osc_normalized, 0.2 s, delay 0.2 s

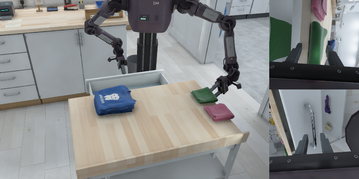R 73 -174 726, 82 28 -50, -48 -15 -86, 30. L 444 406 819, 60 -74 -31, 10 -32 94, 60. Base. Camera 1731 -52 1713, -82 -2 -56, -3 100 2

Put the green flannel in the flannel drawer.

[0.000, 0.000, 0.000, 0.000, 0.000, 0.000, 0.46, 0.005, -0.005, -0.001, 0.000, 0.000, 0.000, -0.09, 0.000, 0.000, 0.000]
